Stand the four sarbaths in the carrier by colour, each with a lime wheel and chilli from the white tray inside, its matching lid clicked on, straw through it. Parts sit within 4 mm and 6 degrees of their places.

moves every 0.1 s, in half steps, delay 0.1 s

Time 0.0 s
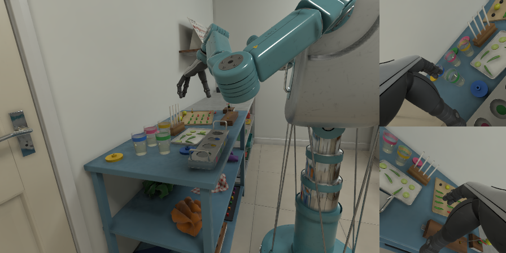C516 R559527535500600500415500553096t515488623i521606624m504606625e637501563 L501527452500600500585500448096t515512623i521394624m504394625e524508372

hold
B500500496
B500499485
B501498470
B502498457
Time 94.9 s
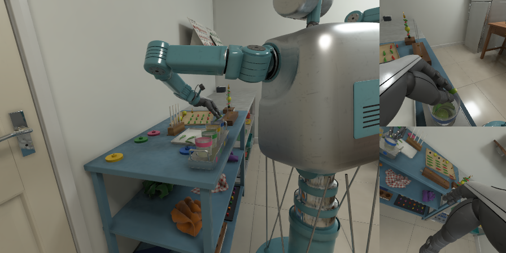C516 R665512517500600500424500565096t515488623i521606624m504606625e726466445 L529561501560577476462500407005t515465626i522446627m504445626e473492430

hold
Lt500491497i499505498m501502499
L500498500t500497498i499498499m500497499
L500496500t500504498i500489500m500492499
L498494499t500506499i500488500m500491499
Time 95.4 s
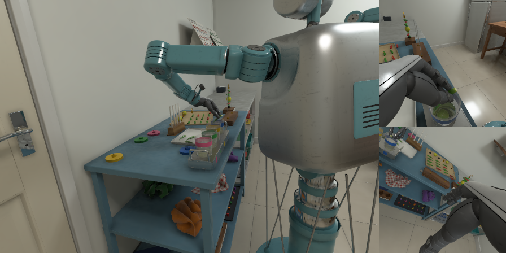C516 R665512517500600500424500565096t515488623i521606624m504606625e726466445 L529561501560577476462500407006t515465626i521444626m504443626e473492430

L490480498502502504500t501507499i500491499m500492500
L478468497506504509500t500504500i500497499m500496500
L454480492511510515500
L432504489516516523500
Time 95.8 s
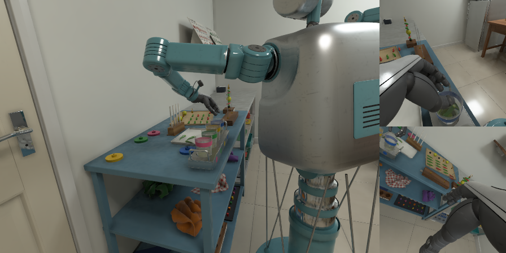C516 R665512517500600500424500565096t515488623i521606624m504606625e726466445 L526557500555580477460501408021t515471624i521435626m504435625e473490428

L425520489518516527500
L430526488518516527500
L435528489517518529500
L438532491517518529500
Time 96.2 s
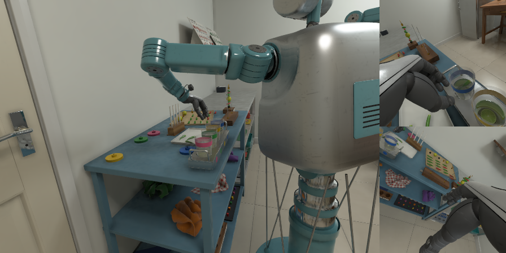C516 R665512517500600500424500565096t515488623i521606624m504606625e726466445 L508562498533593483447504415021t515472625i521435626m504435625e472491421

L441540490518518527500
L446550489518516527500
L455560491518516527500
L464568492518516527500e498510506
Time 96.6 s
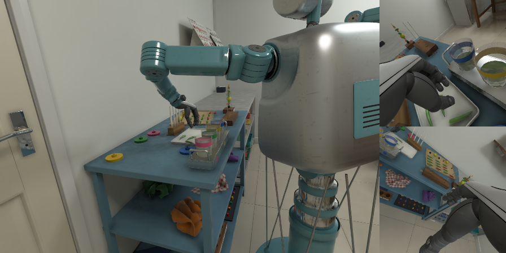C516 R665512517500600500424500565096t515488623i521606624m504606625e726466445 L497571496515599492438503422021t515472625i521435626m504435625e471493419

L477564494514512522500e500504510
L490550498509508516500
L498528499504504508500
L500510500502502504500
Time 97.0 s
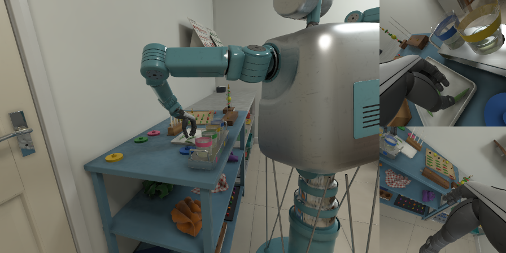C516 R665512517500600500424500565096t515488623i521606624m504606625e726466445 L492583495501600500431500428021t515472625i521435626m504435625e471495421

L500500500
hold
L500502500
L500518500
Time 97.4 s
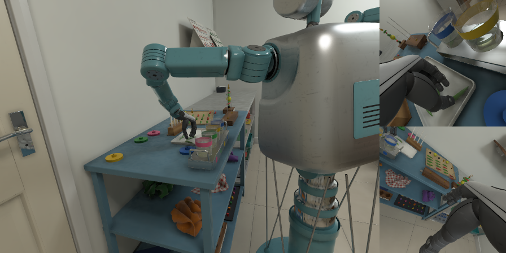C516 R665512517500600500424500565096t515488623i521606624m504606625e726466445 L492584495500600500431500428021t515472625i521435626m504435625e471496421

L500532500498500499500
L499532502
L499524502
L500514500
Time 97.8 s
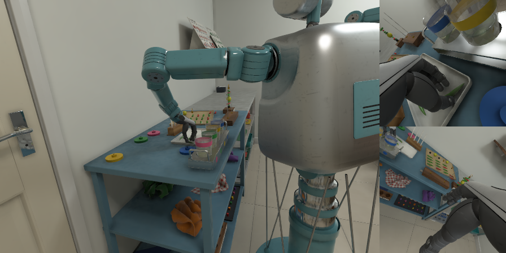C516 R665512517500600500424500565096t515488623i521606624m504606625e726466445 L492589495500600500431500428021t515472625i521435626m504435625e471498424

hold
hold
hold
Li499501500
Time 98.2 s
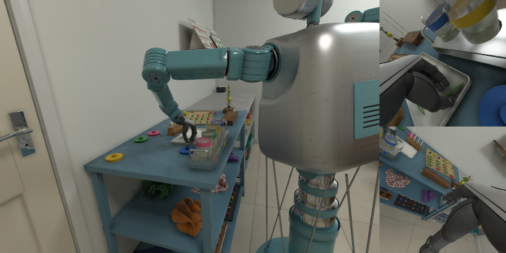C516 R665512517500600500424500565096t515488623i521606624m504606625e726466445 L492590495500600500431500428022t515472625i522435625m504435625e472498424

L501504498t500493500i500505500m500505500
L501502498
Li500506500m500505500
Lt500493499i500506500m500505500
Lt500493499i500506500m500505500
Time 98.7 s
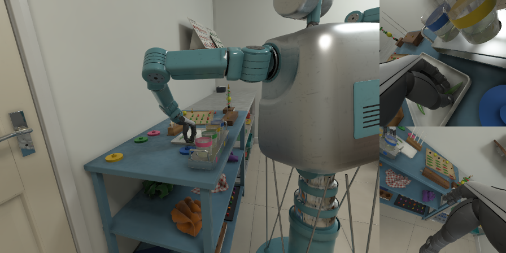C516 R665512517500600500424500565096t515488623i521606624m504606625e726466445 L492590495500600500431500428013t515467625i521440626m504439625e472498424

Li500506500m500505500
Lt500494500i500507500m500506500
Lt500498499i500508499m500506499
Li500509498m500507499
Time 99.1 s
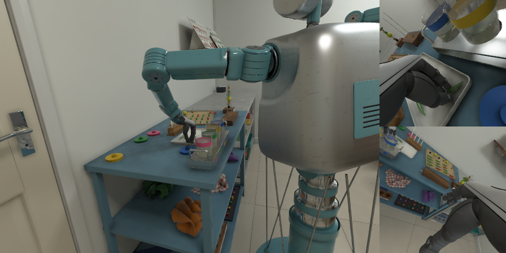C516 R665512517500600500424500565096t515488623i521606624m504606625e726466445 L492590496500600500431500428006t515465625i522444627m504443626e472498424

Li499504499m501508499
Lm501507499
Lt501494499i499504499m501502499
L500500497t500492498i500506498m500502498
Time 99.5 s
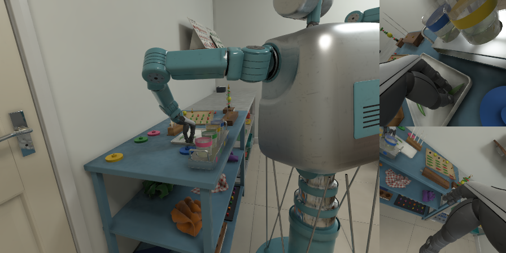C516 R665512517500600500424500565096t515488623i521606624m504606625e726466445 L492590496500600500431500428005t515468625i521448626m504448627e472498424

L500494497
L500484497
L500472500
L500464500
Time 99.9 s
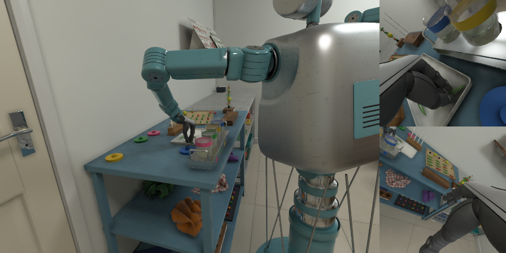C516 R665512517500600500424500565096t515488623i521606624m504606625e726466445 L492588495500600500431500428005t515468625i522449626m504447626e471498423

L500460500
L500468500
L500484500
L500496500
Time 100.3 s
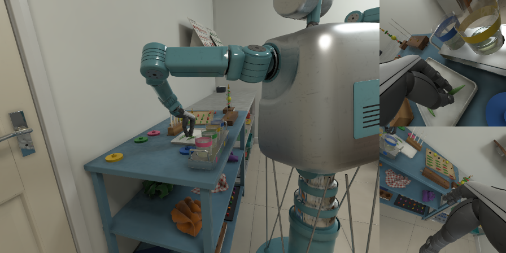C516 R665512517500600500424500565096t515488623i521606624m504606625e726466445 L492580495500600500431500428005t515468625i522449626m504447626e471494420

hold
hold
L501480491496498495500
L504458481492496490500
L508444457489494485500
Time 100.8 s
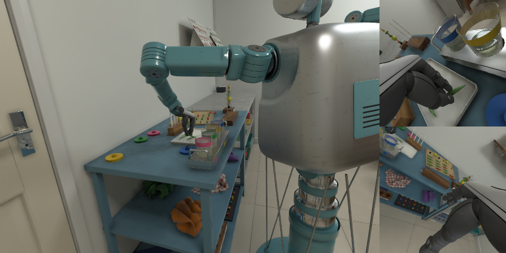C516 R665512517500600500424500565096t515488623i521606624m504606625e726466445 L492578495502600499431500427005t515468625i522449626m504447626e471494419

L513440436485494480500
L518446422481492475500
L518454415479490474500
L518460410478490472500
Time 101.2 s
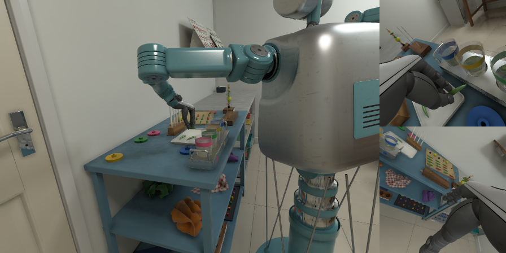C516 R665512517500600500424500565096t515488623i521606624m504606625e726466445 L495566482516598489435502424005t515468625i522449626m504447626e472498404

L520464409476492471500
L521468407476492471500
L522470406478492472500e542566436
L521474403478492475500e547554435
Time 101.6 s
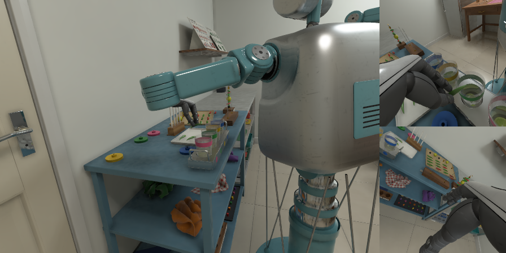C516 R665512517500600500424500565096t515488623i521606624m504606625e726466445 L500558462537590476441503419005t515468625i522449626m504447626e478516386

L520484404480492476500e549544439
L517508427484494481500
L510530454488496486500
L504536476
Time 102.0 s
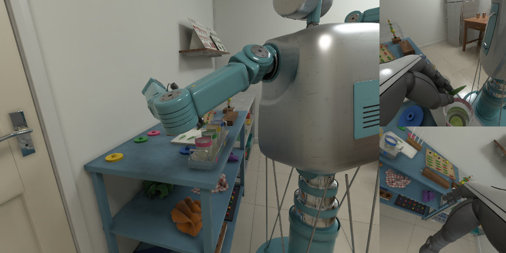C516 R665512517500600500424500565096t515488623i521606624m504606625e726466445 L505555443552579468447501415005t515468625i522449626m504447626e489527374

L501534491
L500520500
hold
hold
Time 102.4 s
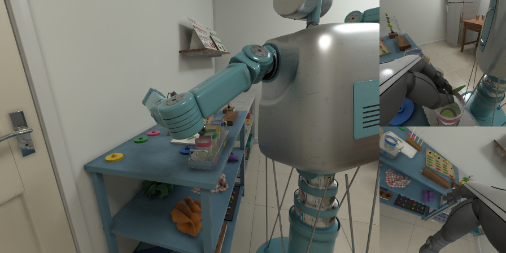C516 R665512517500600500424500565096t515488623i521606624m504606625e726466445 L506561440555577466447500415005t515468625i522449626m504447626e491528372

L500500500
hold
Lt501495499i499500500m500499499
L500498500t501500499i499492500m500493499
L500496500t500503499i499487501m500489499
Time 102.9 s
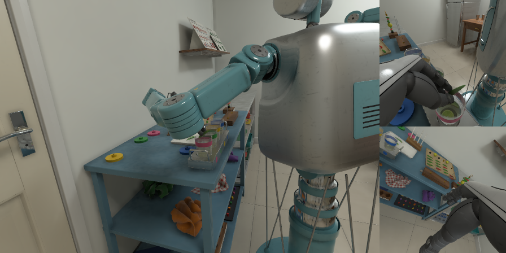C516 R665512517500600500424500565096t515488623i521606624m504606625e726466445 L506561440555577466447500415007t515468625i522447626m504445626e491528372

L500494500i499487499m501489499
L500480500m500493500
L500466500i500497499m500498500
L500460500
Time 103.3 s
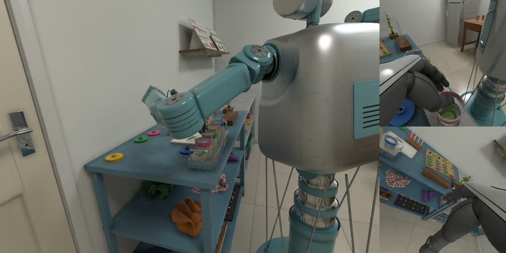C516 R665512517500600500424500565096t515488623i521606624m504606625e726466445 L506558440555577466447500415021t515471624i521435626m504435625e491528372

L500464500
L500480500
L500494500
hold
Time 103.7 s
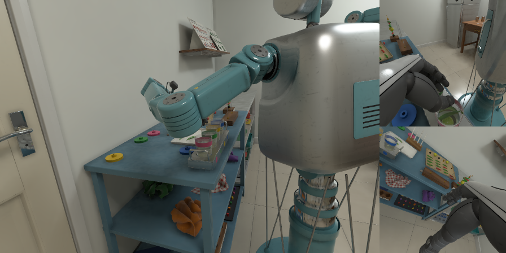C516 R665512517500600500424500565096t515488623i521606624m504606625e726466445 L506552440555577466447500415020t515471624i521435625m504435625e490527372

hold
B501499501
B507493508
B517483519
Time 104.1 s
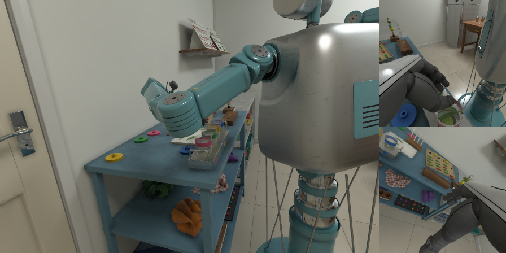C516 R665511519500600500423500564096t515488623i521606624m504606625e726466447 L506552440555577467448500414020t515471624i521435625m504435625e491527373

B527473531
B534467538
B536466540
B532470536
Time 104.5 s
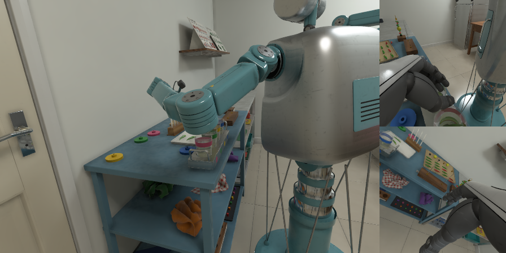C516 R662512539500600500418500557096t515488623i521606624m504606625e730466469 L512552446558577472456500410020t515471624i521435625m504435625e501527376

B523477527
B512488514
hold
hold
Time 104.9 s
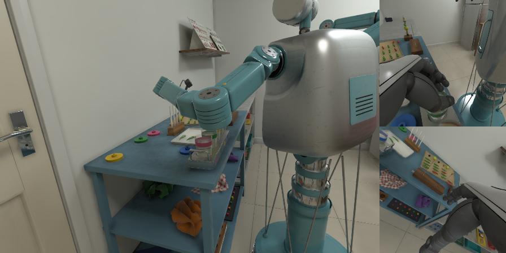C516 R659512554500600500414500551096t515488623i521606624m504606625e731466493 L515552451560577476463500407020t515471624i521435625m504435625e511527381

hold
hold
hold
hold
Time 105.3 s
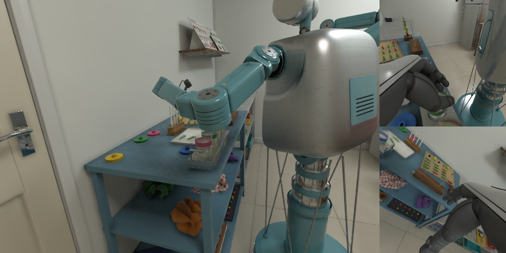C516 R659512553500600500414500551096t515488623i521606624m504606625e731466492 L515552450560577476462500407020t515471624i521435625m504435625e510527381

hold
B502501506
B505503521
B509505539
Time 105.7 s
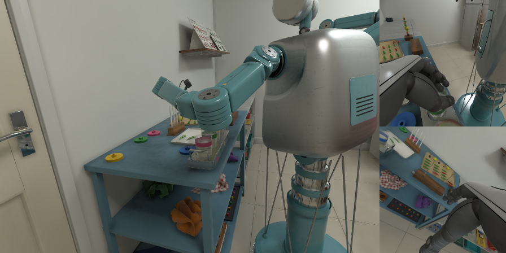C516 R655512555500600500413500549096t515488623i521606624m504606625e728466495 L514552448560577478465500406020t515471624i521435625m504435625e511527378

B512507549
B513507549
B510505539
B505503522
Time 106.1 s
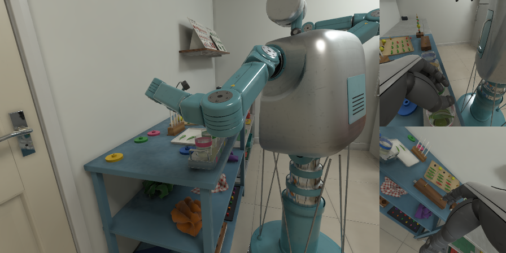C516 R635512561500600500407500537096t515488623i521606624m504606625e718466510 L509553437563577486478500403020t515471624i521435625m504435625e516527369

hold
hold
hold
hold
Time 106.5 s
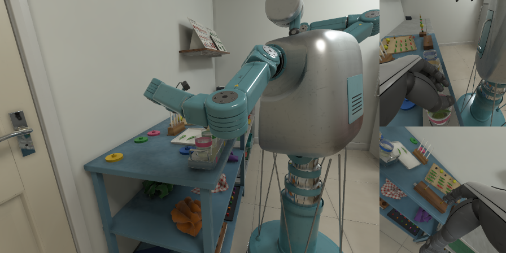C516 R633512561500600500406500535096t515488623i521606624m504606625e714466514 L509552434563577487480500402020t515471624i521435625m504435625e517527365

hold
hold
B499504502
B495514507
B490526514
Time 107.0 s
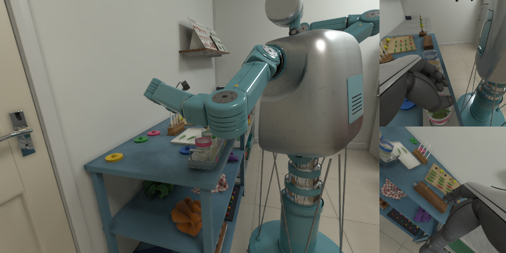C516 R632512561500600500406500535096t515488623i521606624m504606625e714466514 L509552434563577487480500402020t515471624i521435625m504435625e517527365

B485538520
B481548525
B479553528
B479555529
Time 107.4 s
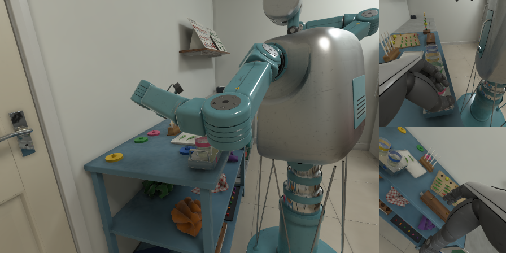C516 R617512547500600500404500529096t515488623i521606624m504606625e702466505 L502552413563577491486500401020t515471624i521435625m504435625e514527344

B479553528
B481548525
B484540521
B488530516
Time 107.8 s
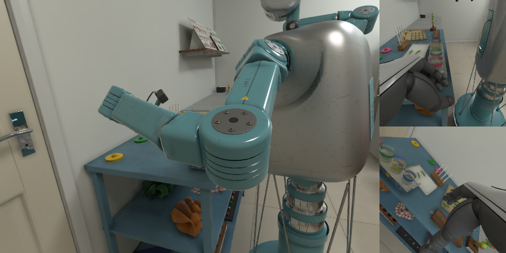C516 R597512524500600500402500521096t515488623i521606624m504606625e685466490 L493553381564577497494500400020t515471624i521435625m504435625e512527314

B493518510
hold
hold
hold
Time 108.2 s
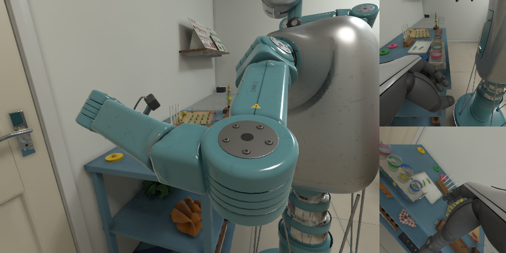C516 R589512515500600500402500518096t515488623i521606624m504606625e678466483 L491553368564577499498501400020t515471624i521435625m504435625e511527301

hold
hold
hold
hold
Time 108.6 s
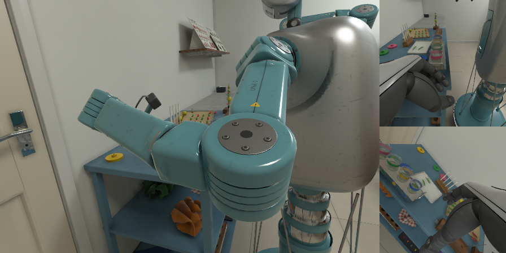C516 R590512516500600500402500518096t515488623i521606624m504606625e679466484 L491552369564577499498500400020t515471624i521435625m504435625e511527302

hold
Le501520508
Le505538513
Le502542518
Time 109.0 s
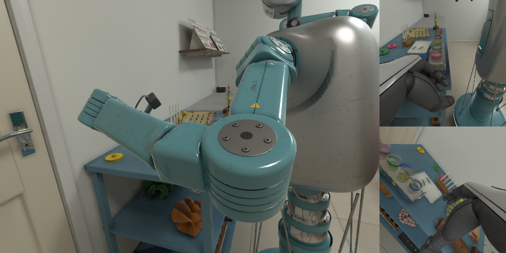C516 R590512516500600500402500518096t515488623i521606624m504606625e679466484 L491552369564577499498500400020t515471624i521435625m504435625e512529303

Le502544521
L499498504e498542523
L501490523499498502500e490530522
L504486547498496506500e479510517
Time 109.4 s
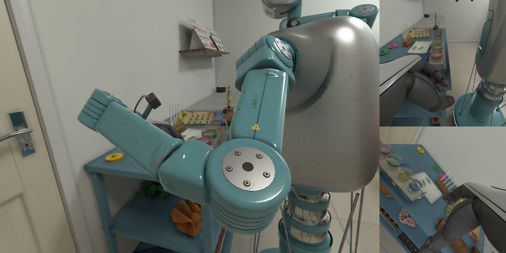C516 R590512516500600500402500518096t515488623i521606624m504606625e679466484 L491552369564577499498500400020t515471624i521435625m504435625e512538307

L503492576499494509500
L504502596498492510500
L506508604496492512500
L506512607498490513500
